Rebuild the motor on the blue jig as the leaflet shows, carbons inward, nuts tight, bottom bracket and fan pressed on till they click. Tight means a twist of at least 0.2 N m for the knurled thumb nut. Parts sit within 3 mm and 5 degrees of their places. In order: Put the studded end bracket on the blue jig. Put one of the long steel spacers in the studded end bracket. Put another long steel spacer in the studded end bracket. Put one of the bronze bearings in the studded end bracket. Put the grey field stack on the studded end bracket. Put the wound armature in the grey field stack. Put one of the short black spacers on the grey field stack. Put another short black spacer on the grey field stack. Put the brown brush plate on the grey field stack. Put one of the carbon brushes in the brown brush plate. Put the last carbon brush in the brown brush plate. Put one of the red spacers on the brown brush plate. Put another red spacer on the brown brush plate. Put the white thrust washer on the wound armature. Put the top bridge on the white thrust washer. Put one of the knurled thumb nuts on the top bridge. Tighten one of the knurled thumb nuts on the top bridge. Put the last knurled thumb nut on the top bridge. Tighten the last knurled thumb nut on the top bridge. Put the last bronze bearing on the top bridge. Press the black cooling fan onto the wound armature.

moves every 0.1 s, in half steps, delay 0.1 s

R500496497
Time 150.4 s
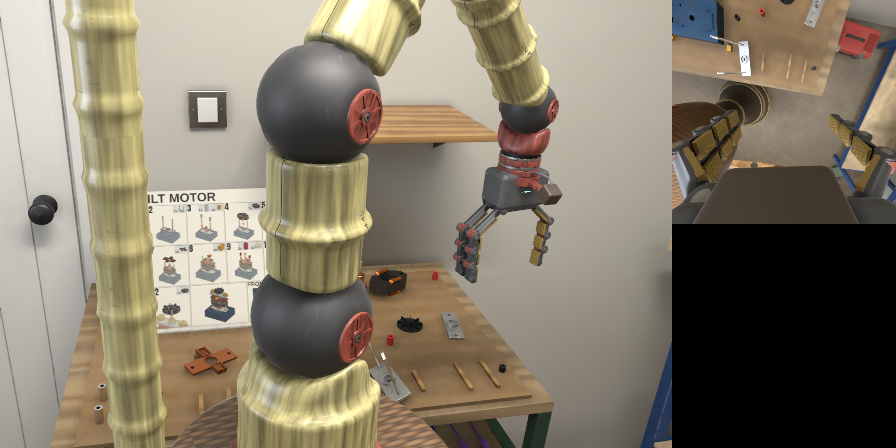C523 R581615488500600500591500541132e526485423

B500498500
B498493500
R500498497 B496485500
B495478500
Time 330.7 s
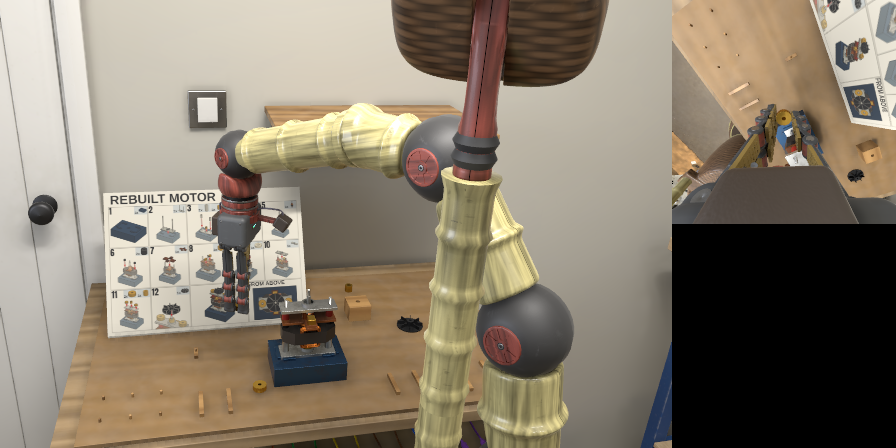C523 R474641510499600500509500600022e550550435

R570448500500454497500
R546466499500470497500
R523484500500484497500
hold
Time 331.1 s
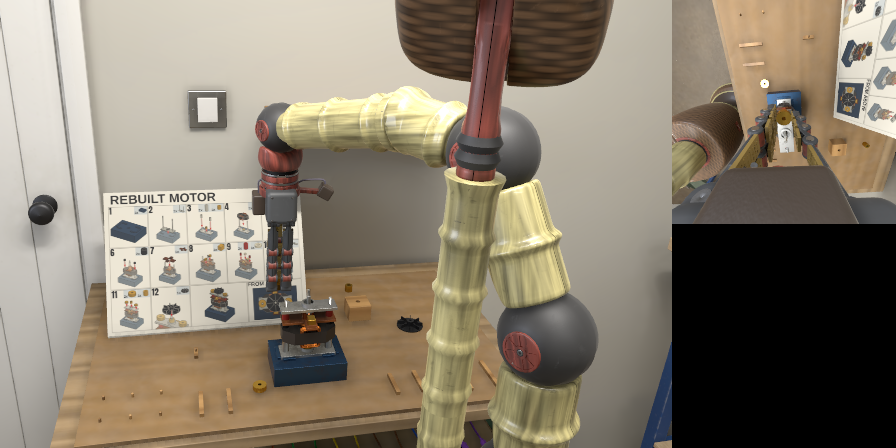C523 R487632510499600500481500598022e556548431

hold
hold
R509512502
R513526502
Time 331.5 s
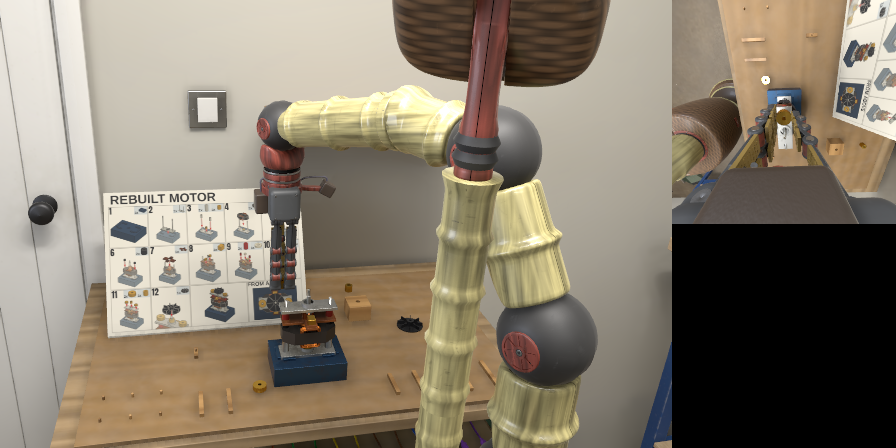C523 R488632510500600500478500598022e556548431

R513530502501500498500
R512524501501504498500
R507514500500526500500
R504506498502548501500
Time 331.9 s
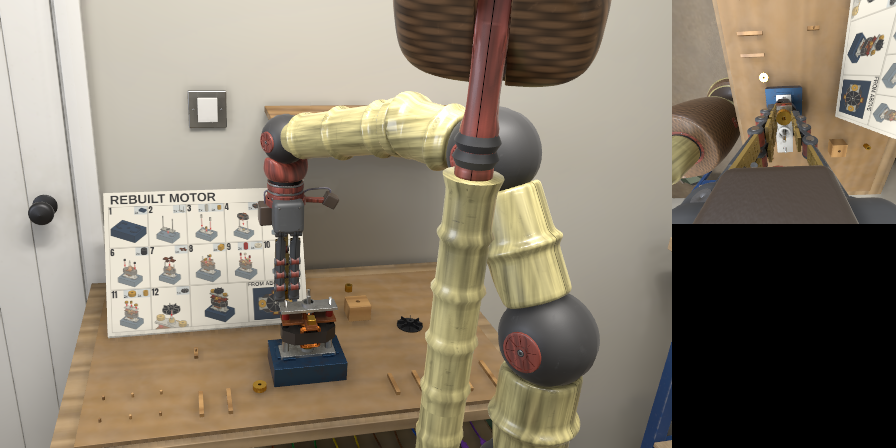C523 R490638510501600500479500598022e556548432

R503502500502560501500
R504502498500562500500
R503502500500562500500
R503502500500556500500
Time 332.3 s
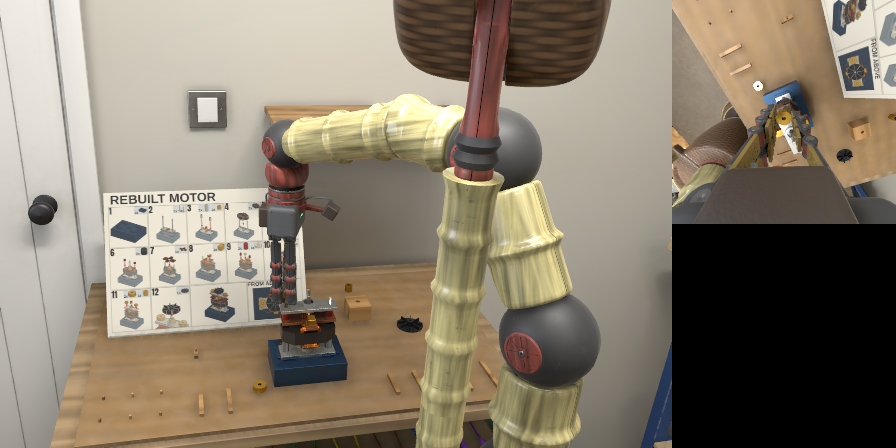C523 R490640510501600500520499598022e556548432

R504500498500534500500
R504498498502512501500
R503496500502502501500
hold
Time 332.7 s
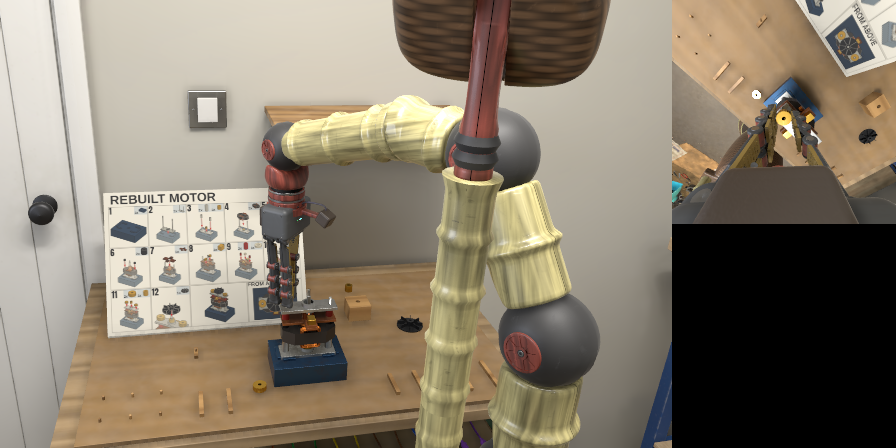C523 R490641510501600501546499589022e556548432

hold
hold
R502500497500548500500
R502502497500598500500
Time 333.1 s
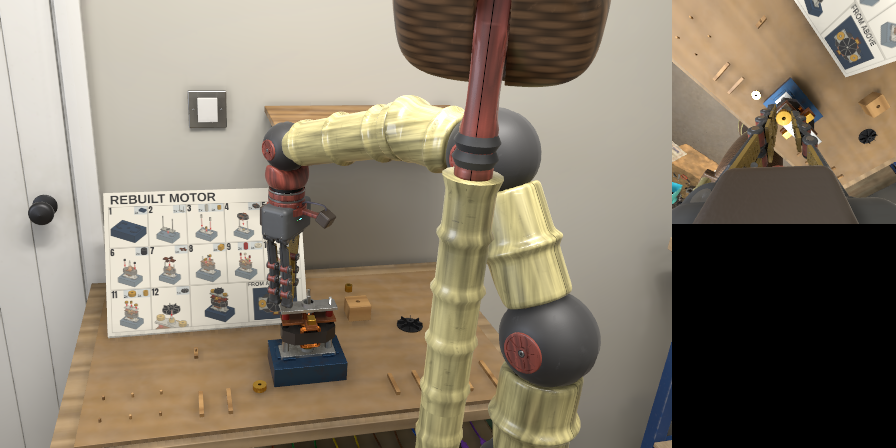C523 R490641511501600501549499587022e556548432

R504504498502616501500
R502502497500616503500
R502502497500612503500
R502502497500610500500
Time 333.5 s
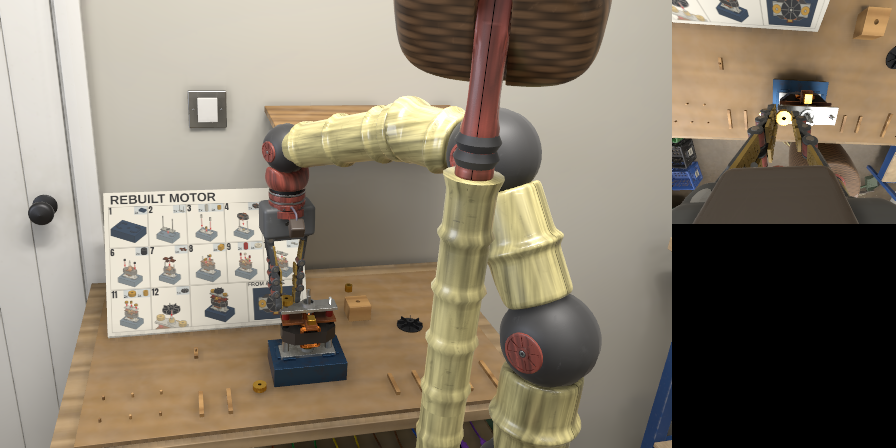C523 R490641510501600501598499520022e556548432

R502502497500608500500
R502502497500608503500
R501502496502608501500
R501502496502610501500
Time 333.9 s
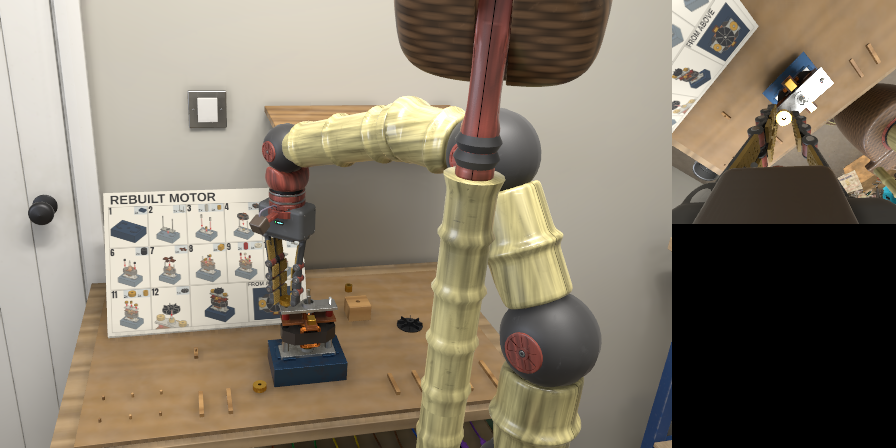C523 R490641510501600500582500443022e556549432

R501502496502610501500
R501502496500608503500
R501502496500608503500
R500502497502608501500
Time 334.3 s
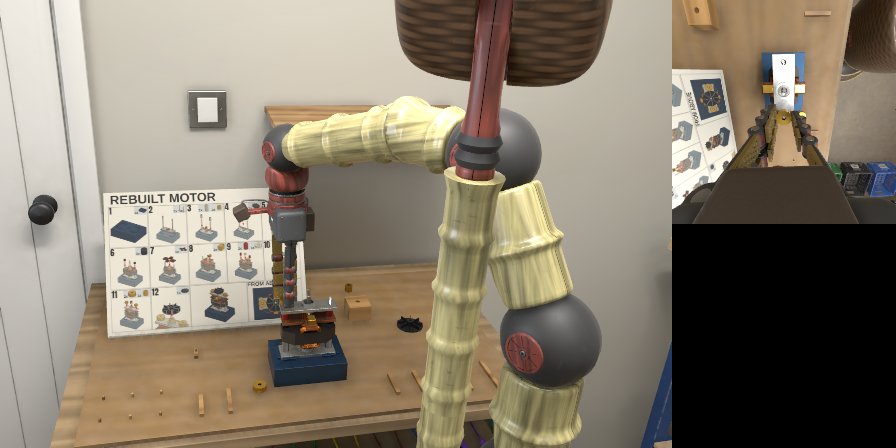C523 R490642510501600500515500401022e556549432

R500502497502608501500
R500502497502602501500
R500502497502564501500
hold
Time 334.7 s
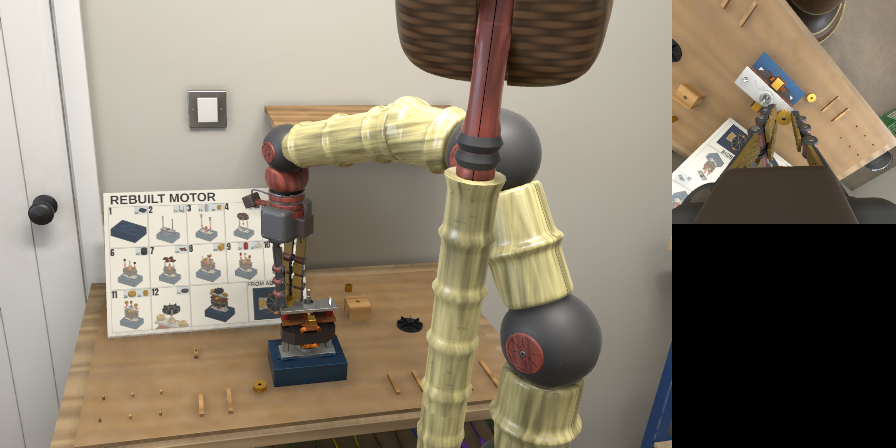C523 R490642510501600501441501419022e555549432

hold
R500502497500500500500
hold
hold
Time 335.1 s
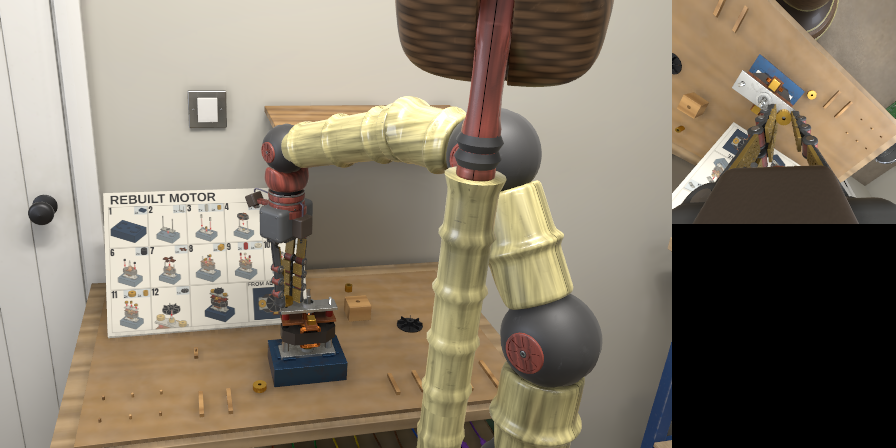C523 R490642510501600501440501420022e555549432

R500502497499498502510
R500502497499498502508
hold
hold
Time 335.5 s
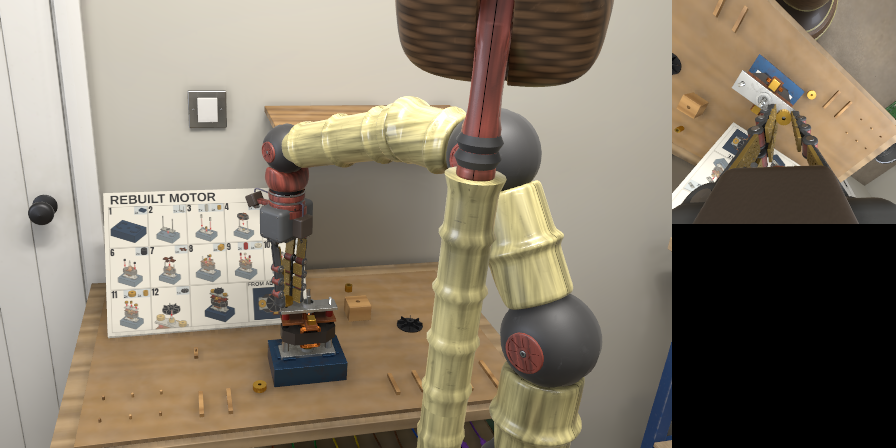C523 R490642510501600500440501420024e555549432

R502500497500500500500
hold
R504498501
R504494501
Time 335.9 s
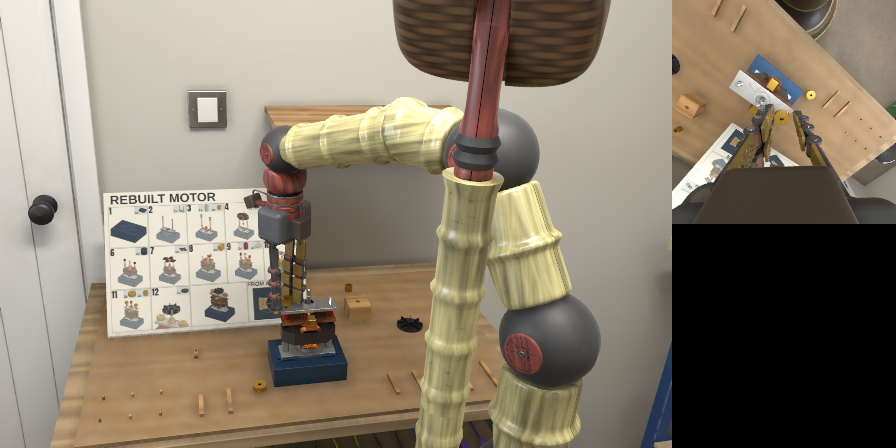C523 R490642510501600500440501420031e555549432

R503492500502492501500
R504492498500450500500
R504494498500406500500
R503496500499386502500
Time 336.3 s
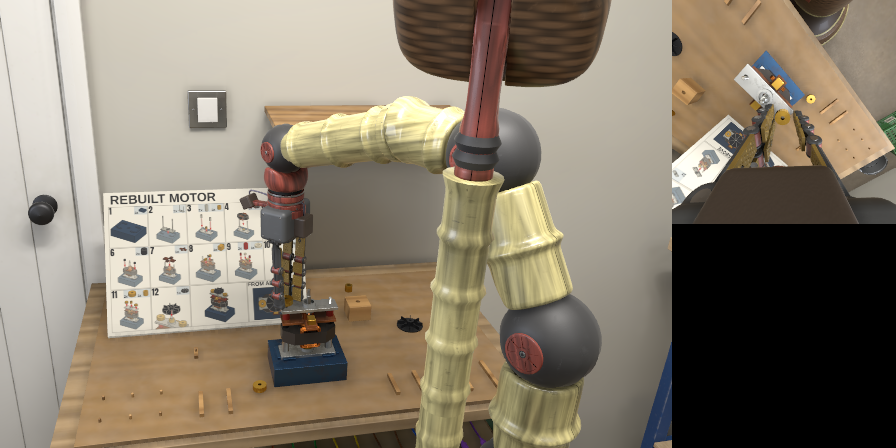C523 R490641510501600501462501408031e556549432

R503496500497382500500
R503496500498380499500
R503498500500380500500
R504496498500380500500
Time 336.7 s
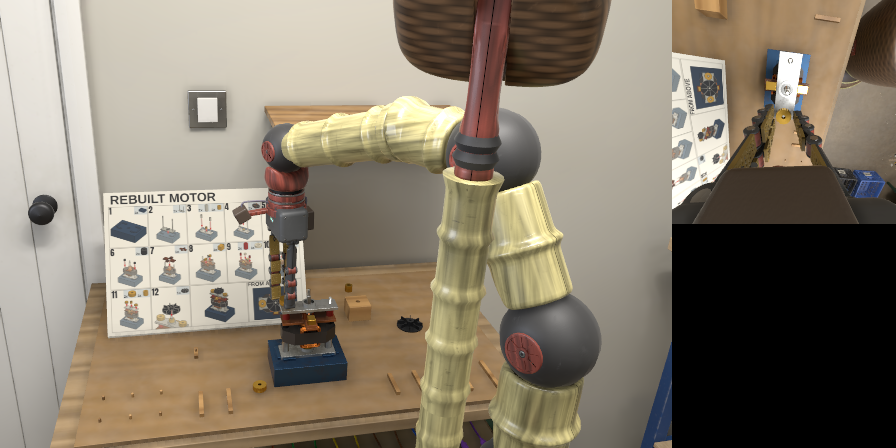C523 R490641510501600501547500412031e556549432

R506496499498382499500
R503496500498382499500
R502498501498382499500
R503496500500380500500
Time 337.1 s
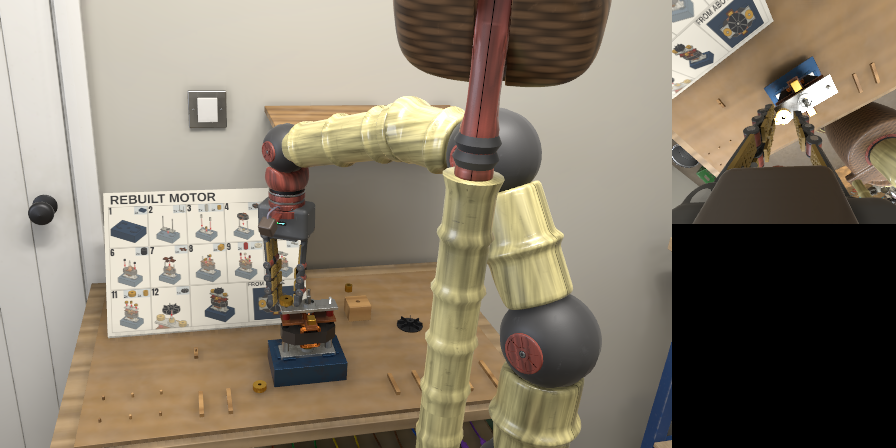C523 R490641510501600500598499481031e556549432

R503496500500380500500
R503496500498382499500
R502498501498382499500
R502498501498382499500
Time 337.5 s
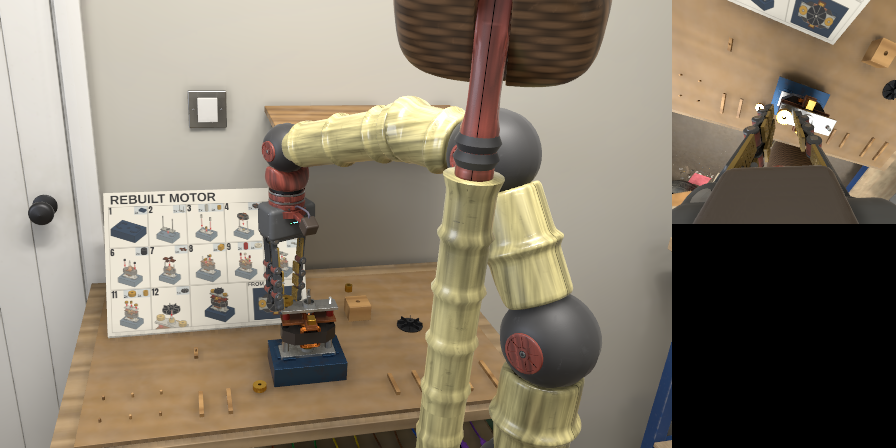C523 R490641510501600501577499564031e556549432

R503496500498380499500
R502496497500380500500
R502498497499382502500
R501498498498382499500
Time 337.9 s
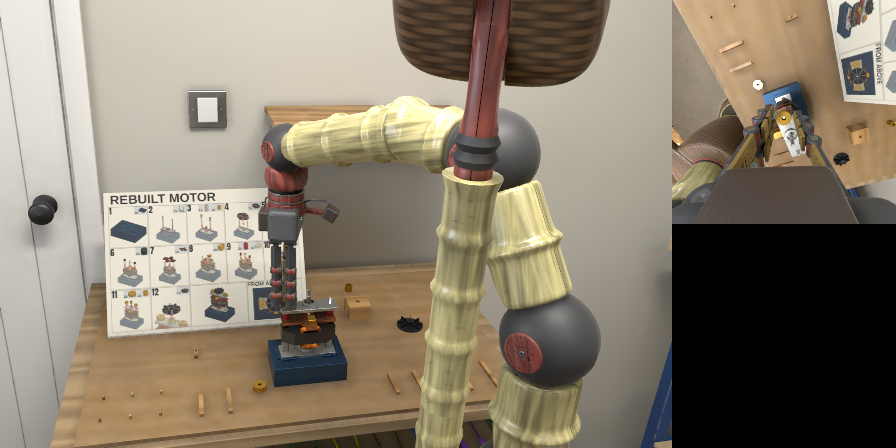C523 R490641510501600501487500599031e556549432

R502496501498382499500
R501496498500380500500
R502496497500380500500
R502496497498382499500
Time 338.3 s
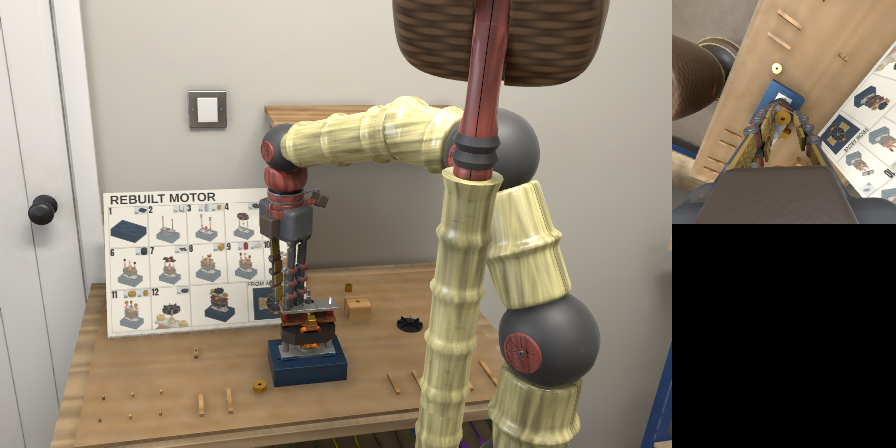C523 R490641510501600501415500552031e556549432

R503496500498382499500
R503498500499382502500
R504498498499390502484
R504496498500430500500
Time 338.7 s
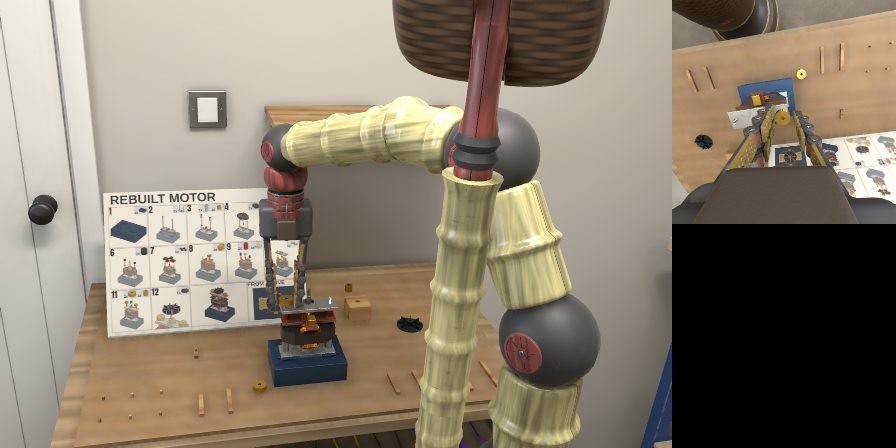C523 R490642510501600500402501479031e556549432

R501496498500474500500
hold
hold
hold
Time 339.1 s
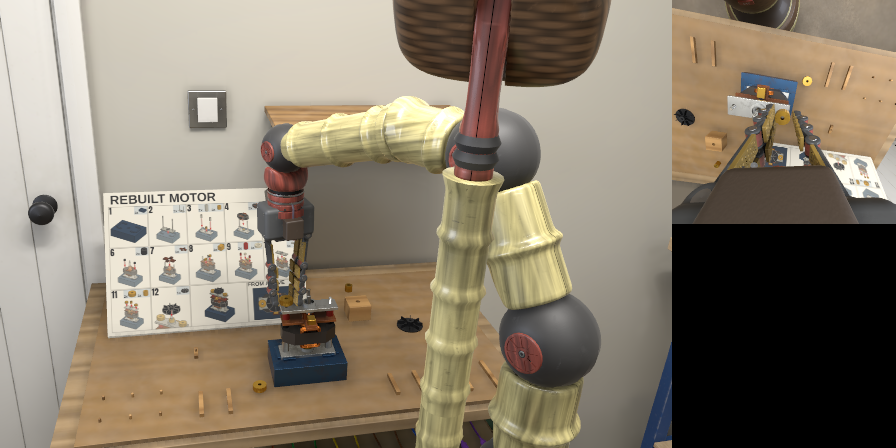C523 R490641510501600501409501459026e556549432

hold
hold
hold
hold
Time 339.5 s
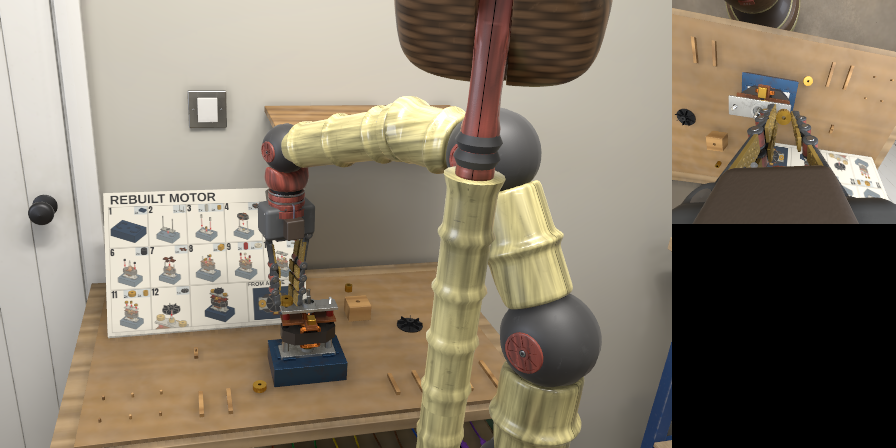C523 R490641510501600501409501459023e556549432

R500496497500508500500
R500496497500550500500
R500496497502594501500
R500496497502616501500
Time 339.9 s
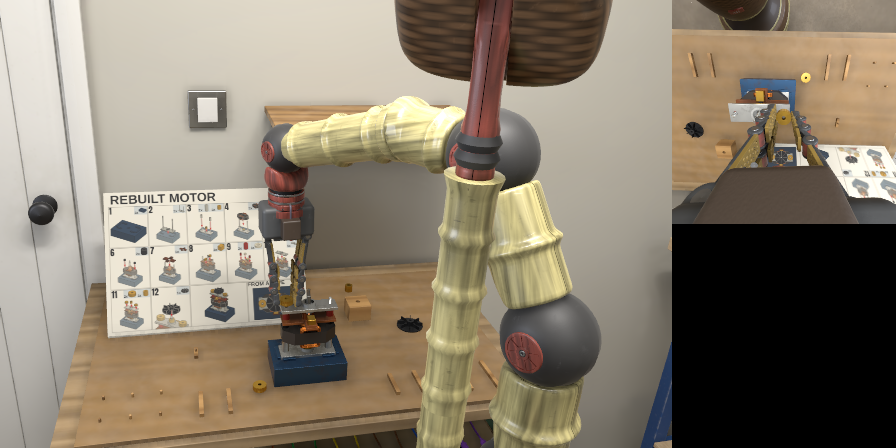C523 R490642510501600500402501482023e555549432

R501496498502620501500
R501496498500620503500
R501496498502620501500
R501496498502622501500
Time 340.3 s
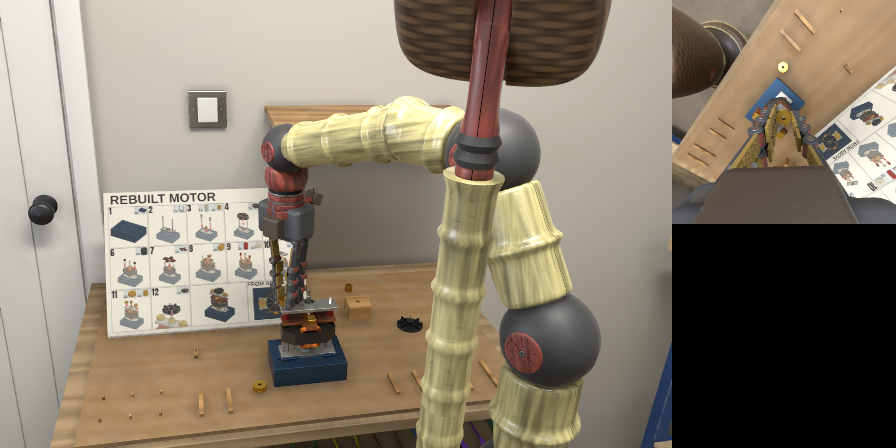C523 R490642510502600500431501572023e555549432

R501496498502622501500
R501496498502620504500
R501496498503620502500
R501496498502622501500
